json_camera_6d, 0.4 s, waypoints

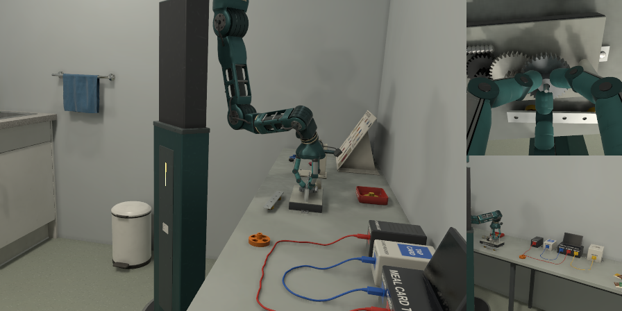R 258 99 1414, -5 98 19, -73 10 -68, 11, tips 0 -12 152, 13 8 152, -12 7 152. Base. Camera 453, 4 -98 -21
{"arm": {"position": [0.258, 0.099, 1.414], "rotation": [0.684, 0.171, -0.709, -0.728, 0.098, -0.679], "gripper": 0.011, "thumb": [0.000, -0.012, 0.152], "index": [0.013, 0.008, 0.152], "middle": [-0.012, 0.007, 0.152]}, "base": [0.000, 0.000, 0.000]}

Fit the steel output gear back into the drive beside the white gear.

{"arm": {"position": [0.258, 0.099, 1.414], "rotation": [0.687, 0.154, -0.710, -0.726, 0.093, -0.681], "gripper": 0.013, "thumb": [0.000, -0.013, 0.152], "index": [0.014, 0.008, 0.152], "middle": [-0.013, 0.007, 0.152]}, "base": [0.000, 0.000, 0.000]}
